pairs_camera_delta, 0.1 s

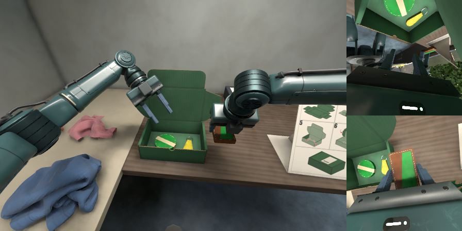R 161 44 472, 4 45 89, 100 5 -7, 63. L -36 -1 486, 59 81 6, 79 -59 19, 46. Base. Head 0 36. Camera 454, 0 -81 -59

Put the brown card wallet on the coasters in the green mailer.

R: position x=-26 y=-1 z=+5 rotation rx=+0.0 ry=-0.3 rz=+0.4 grip=-3 | L: position x=-30 y=-11 z=-7 rotation rx=-9.0 ry=-1.5 rz=-10.0 | base forward=+0 left=+0 turn_left=+0.0
